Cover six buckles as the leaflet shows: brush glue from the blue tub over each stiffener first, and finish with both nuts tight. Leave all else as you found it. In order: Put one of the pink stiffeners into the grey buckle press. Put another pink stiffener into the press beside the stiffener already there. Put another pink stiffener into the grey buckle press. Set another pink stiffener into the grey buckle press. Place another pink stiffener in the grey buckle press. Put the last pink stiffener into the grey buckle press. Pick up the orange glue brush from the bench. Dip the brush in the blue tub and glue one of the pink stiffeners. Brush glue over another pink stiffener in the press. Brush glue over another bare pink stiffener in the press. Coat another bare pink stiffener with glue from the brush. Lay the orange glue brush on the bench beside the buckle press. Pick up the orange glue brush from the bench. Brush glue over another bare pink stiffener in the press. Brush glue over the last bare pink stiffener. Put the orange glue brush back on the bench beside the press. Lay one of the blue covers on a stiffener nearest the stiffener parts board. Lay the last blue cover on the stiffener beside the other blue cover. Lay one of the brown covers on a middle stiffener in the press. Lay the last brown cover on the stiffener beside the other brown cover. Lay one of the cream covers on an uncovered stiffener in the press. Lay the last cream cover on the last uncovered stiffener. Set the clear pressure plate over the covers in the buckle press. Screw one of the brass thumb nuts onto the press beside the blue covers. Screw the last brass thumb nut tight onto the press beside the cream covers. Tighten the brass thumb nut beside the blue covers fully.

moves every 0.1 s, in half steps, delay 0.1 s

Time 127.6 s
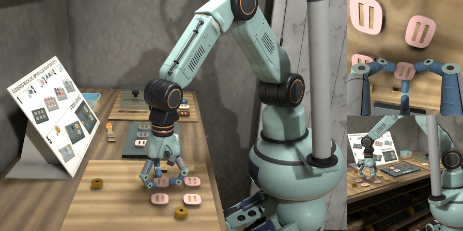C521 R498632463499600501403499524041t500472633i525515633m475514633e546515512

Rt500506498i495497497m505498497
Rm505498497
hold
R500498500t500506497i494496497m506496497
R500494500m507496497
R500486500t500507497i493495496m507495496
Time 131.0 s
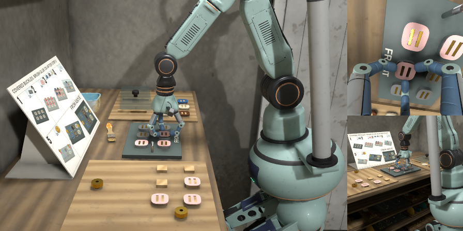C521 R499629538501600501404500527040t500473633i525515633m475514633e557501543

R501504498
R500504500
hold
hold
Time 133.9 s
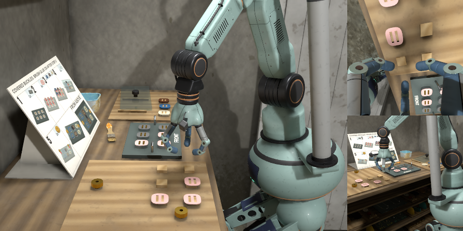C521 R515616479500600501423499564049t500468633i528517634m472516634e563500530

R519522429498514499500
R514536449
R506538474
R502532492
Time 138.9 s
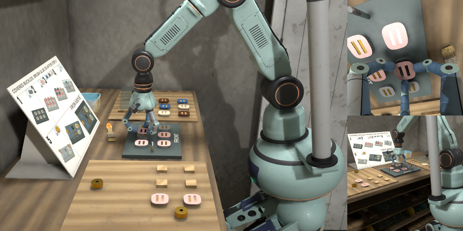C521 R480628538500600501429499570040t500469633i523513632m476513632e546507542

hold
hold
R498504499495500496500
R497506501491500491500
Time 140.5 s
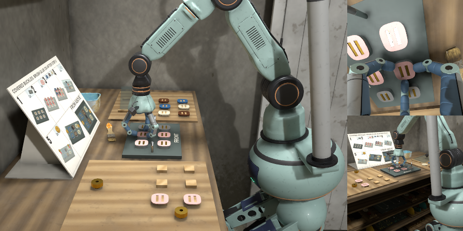C521 R480630538504600497429505570041t500468633i523513632m476513632e543509543

Rt500501499i504502501m497502501
R500486500500498500500i503502501
R500464500500496500500t500500499
R502446486500492500500m499501501
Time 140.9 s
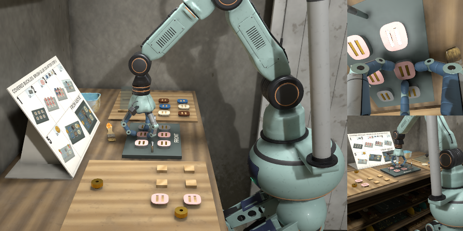C521 R480629538504600497429505570047t500468634i527515633m473515632e544509543

R507438461500488500500
R514450434502484501500
R519476409502484501500
R519494396500484500500
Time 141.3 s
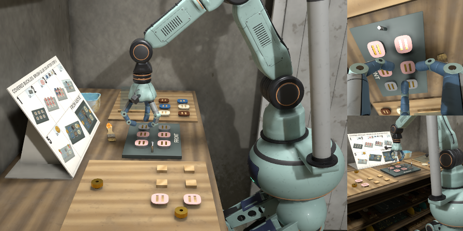C521 R481617531503600498423504564048t500468633i528516633m472516633e551504541

R519500391500484500500
R521502392500484500500
R520500394499484502500
R521500392499484502500
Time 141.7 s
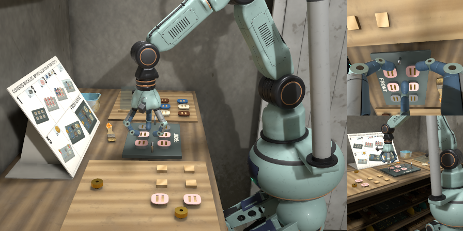C521 R486616507503600499416503554048t500468633i528516633m472516633e552505534

R520500394500486500500
R520500394500486500500
R521500392497484501500
R520500394497484501500
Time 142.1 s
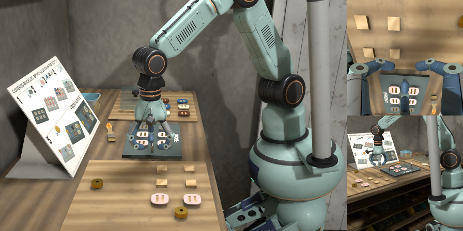C521 R490616484502600501410501544048t500468633i528516633m472516633e550507526

R520500394500484500500
R520502394499484502500
R520504394499480502500
R517512406499484502500
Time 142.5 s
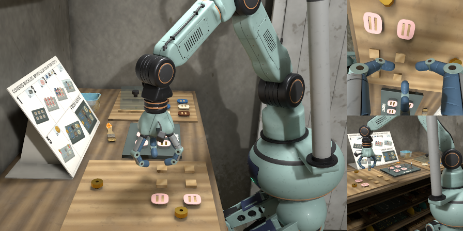C521 R495616460501600501405500532048t500468633i528516633m472516633e548512515

R514526425500492500500
R508536451498496499500
R503536479
R500526496
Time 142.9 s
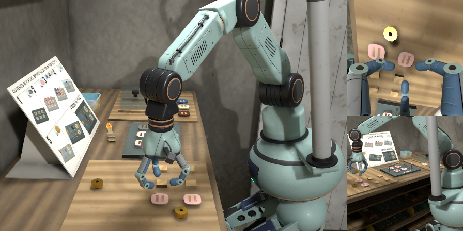C521 R498621443500600501403500524048t500468633i528516633m472516633e546519504

R499512502
hold
hold
hold
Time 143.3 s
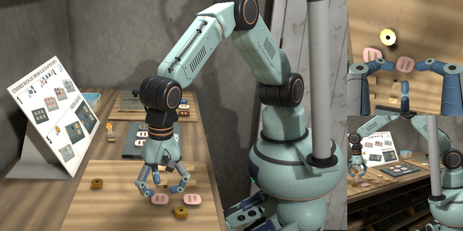C521 R498625443500600500403500524048t500468633i528516633m472516633e545520503

R500516500
R498532499501500503500
R498534499
R499526497
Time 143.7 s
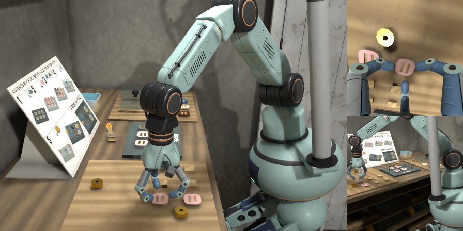C521 R497629443500600501403499524048t500468633i528516633m472516633e544521502

R500514500
hold
R500500500
hold
Rt500504500i496498500m504498500
R500500500500502500500
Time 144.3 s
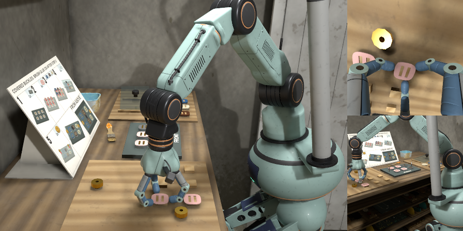C521 R497632443499600501403499524048t500468633i528516633m472516633e543523501

Ri495498500
Rt500503499i495497499m505497499
Rt500506497i495497497m506497497
R500502500
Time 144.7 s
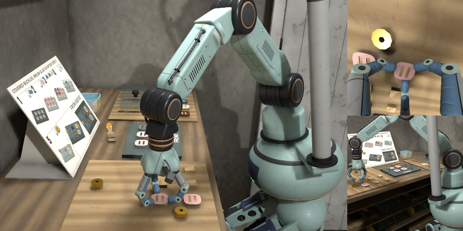C521 R497632443499600501403499525041t500471633i524514633m475514633e543523501

hold
Rt500505498
Rm504497498
R498498499
R498494499
R500486500
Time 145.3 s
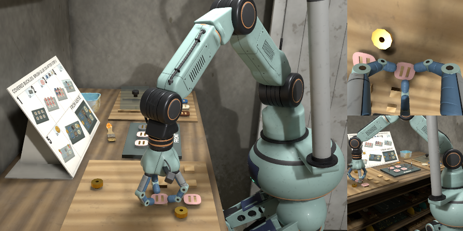C521 R497632443499600501403499525040t500472633i524514632m476514633e543523501

R502478501
R502462501
R500446504
R499442530
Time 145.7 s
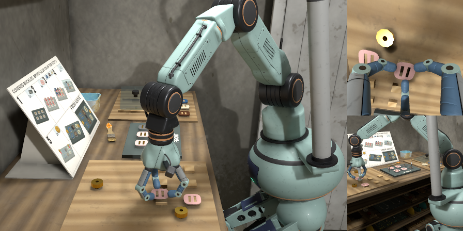C521 R497627443499600501403499525040t500472633i524514632m476514633e545521502

R499450562
R500472587
R501492600
R501500603
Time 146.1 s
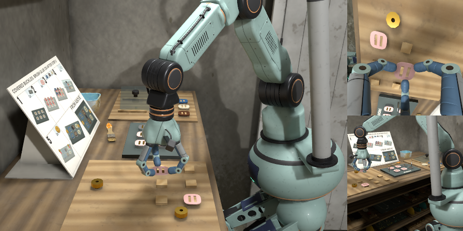C521 R497617455499600500403499525040t500472633i524514632m476514633e549512512

R501500605
R501500603
R501500603
R500500602
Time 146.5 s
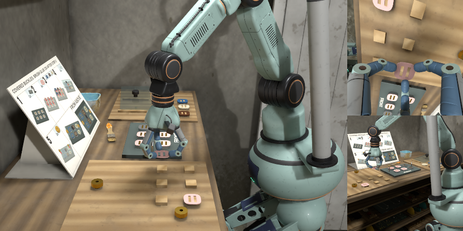C521 R498617478499600500403499525040t500472633i524514632m476514633e554505525

R499500604
R501500605
R501500603
R501500605502502501500
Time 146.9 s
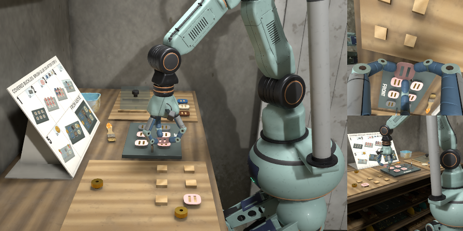C521 R498617500500600500403500525040t500472633i524514632m476514633e559501534

R500500602
R500500602
R500500602
R501500605
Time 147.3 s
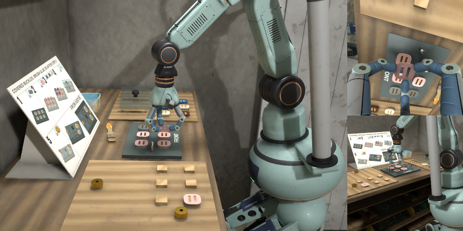C521 R498616523499600500403499526040t500472633i524514632m476514633e564498541

R501500605
R501506600
R499516595
R499536566
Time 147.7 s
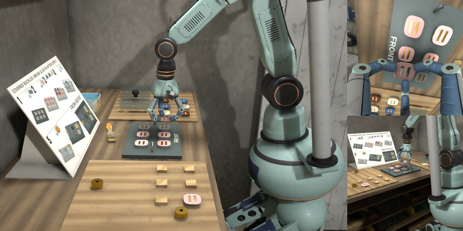C521 R498617546500600500403500526040t500472633i524514632m476514633e565498545

R499552535
R498550513
R498538504
R500520500
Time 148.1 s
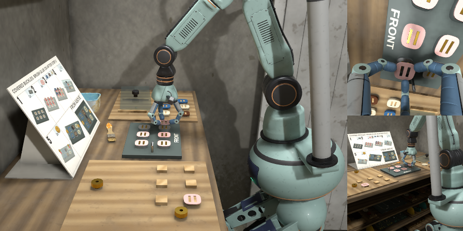C521 R498626556500600500403500526040t500472633i524514632m476514633e559501547

Ri496496498
hold
hold
R501500498501506498500
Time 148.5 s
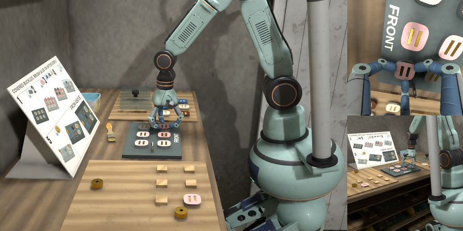C521 R498629556500600501403500526040t500472633i524514632m476514633e557501547

R503502499501510498500
R503502499500508500500
R500502500
R500502500
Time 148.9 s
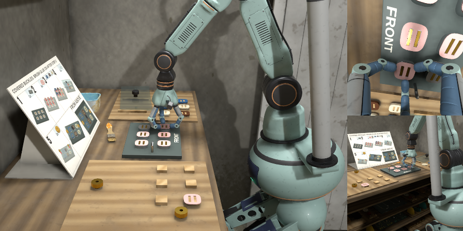C521 R499629555500600501405500531040t500472633i524514632m476514633e557501547

R500504500
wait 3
Rt500502499i498498499m502498499
Rt500501500i499500500m501500500
Rt500498500i502501500m498501500
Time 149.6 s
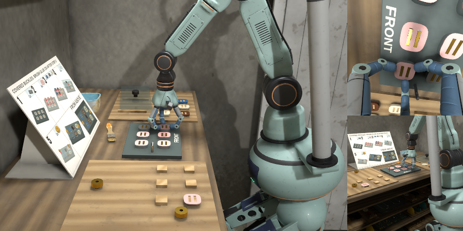C521 R499630555500600501405500531040t500472633i524514632m476514633e556502547

Rt500495500i504502501m496502500
hold
hold
hold
